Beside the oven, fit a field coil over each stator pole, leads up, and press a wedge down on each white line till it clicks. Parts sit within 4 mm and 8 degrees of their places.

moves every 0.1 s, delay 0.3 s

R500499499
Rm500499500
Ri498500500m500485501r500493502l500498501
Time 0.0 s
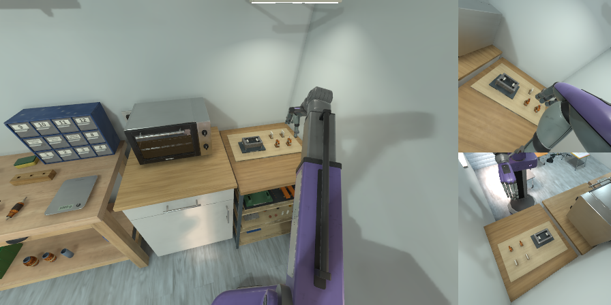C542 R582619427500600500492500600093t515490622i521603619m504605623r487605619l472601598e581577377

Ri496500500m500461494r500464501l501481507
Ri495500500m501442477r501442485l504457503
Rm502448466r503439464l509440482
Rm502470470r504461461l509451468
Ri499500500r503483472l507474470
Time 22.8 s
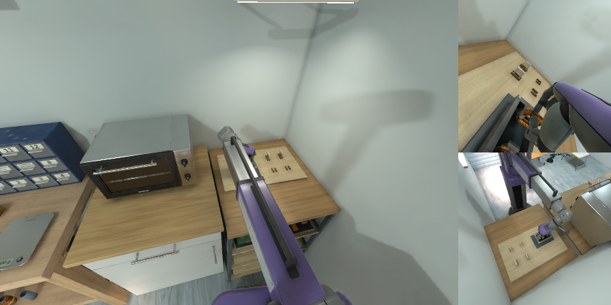C541 R529673428507599492599494515000t518536604i519558604m507532571r492528565l483531556e505625399

R503503499
R504499500
R505498500
R505499500
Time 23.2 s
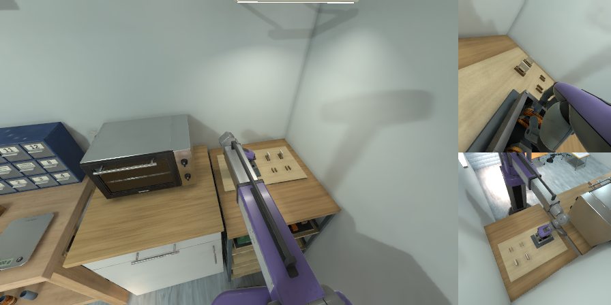C541 R530680428507599492599494515000t518536604i519558604m507532571r492528565l483531556e506630399

R504499500
R504498500
R503498499
hold
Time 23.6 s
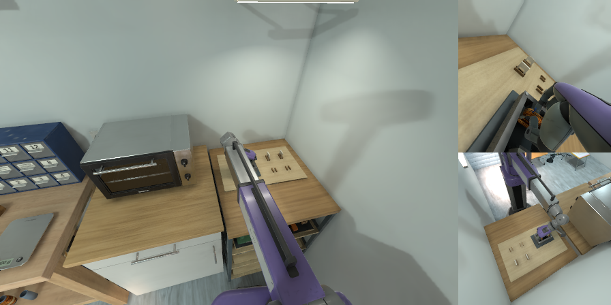C541 R531680428507599492599494515000t518536604i519558604m507532571r492528565l483531556e507630400

R501499499
hold
hold
R502498499500500501500
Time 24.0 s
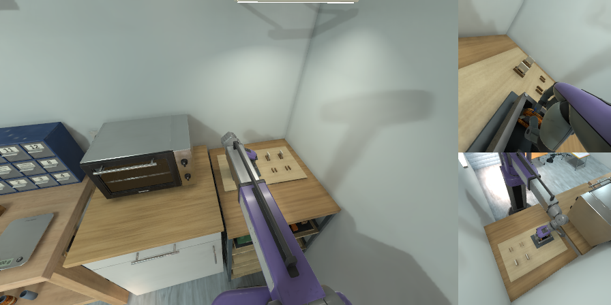C541 R532680429507599493599494515000t518536604i519558604m507532571r492528565l483531556e507630400

R504498500500500502500
R506499500
R507499500
R507498500
R506498501
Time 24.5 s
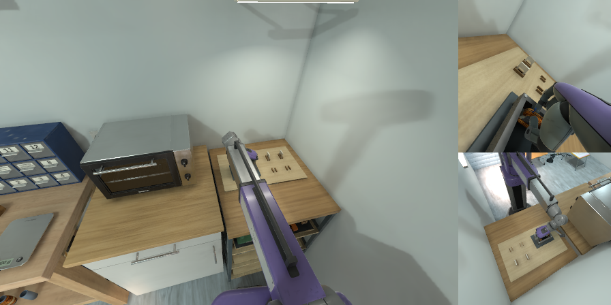C541 R533680429505600492599496515000t518536604i519558604m507532571r492528565l483531556e509629400

R506499501
R507499500
R505499500
hold
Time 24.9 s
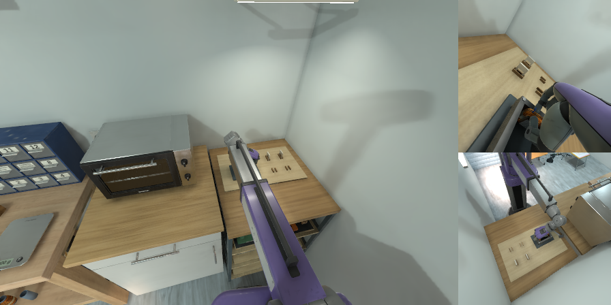C541 R535680429505600492599496515000t518536604i519558604m507532571r492528565l483531556e511629401

R502499499
hold
R501499499
hold
hold
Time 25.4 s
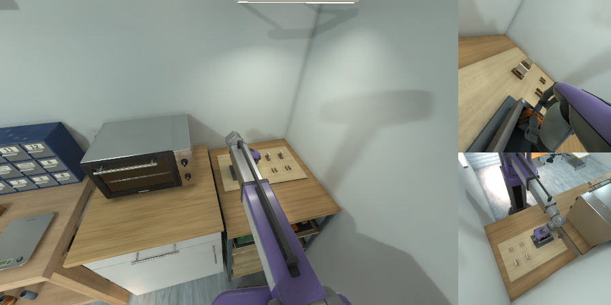C541 R537680429505600492599496515000t518536604i519558604m507532571r492528565l483531556e512629401

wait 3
Rt501504497i501496498m500501499
R501499499t500502499i500498499
Rt500499500i499500500m500500501r500500499
Ri500501500m500499501r500500501
R501498499t500499500r499500500
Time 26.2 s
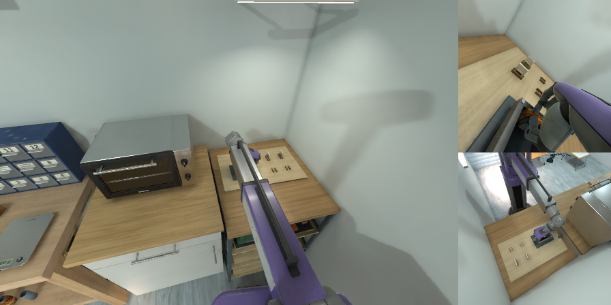C541 R536680429506600492599496515000t518536604i519558604m507532570r492528565l483531556e512629401

R501495499t500499500i500501500r500500499
R501486499t500498499i500502500r500500499
R502476500t500494501i499506501m500501503r500500502l500500502
R508471505t500495501m500502509r500500503l499500505
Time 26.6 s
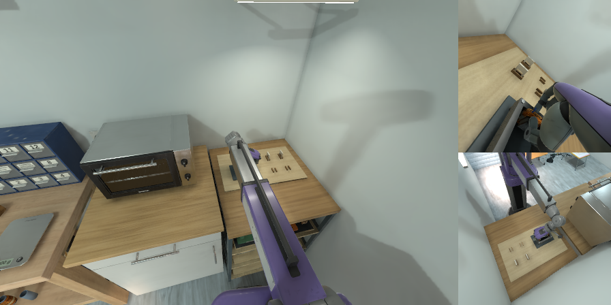C541 R536679429506600492599496515000t518534605i519560604m507531571r492528566l483531556e512629401

R516473512501500501500t500498500m500503510r499502506l499501510
R527486522502499502500m500503509r500502506l499501507
R537499530503498502500m500503507r500501505
R541506533503498502500m500501505r500501504l500501502
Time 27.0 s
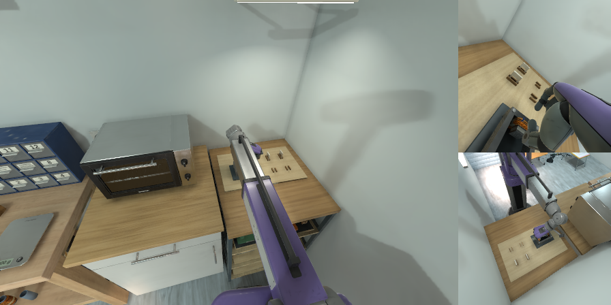C541 R540668432505600493599496515005t518529605i518565605m507533578r492529569l482531561e515619403

R541507533503498502500m500501503r499501505l500501506
R538509531504497502500m499501502
R534513528504497501500r500501502
R523517518
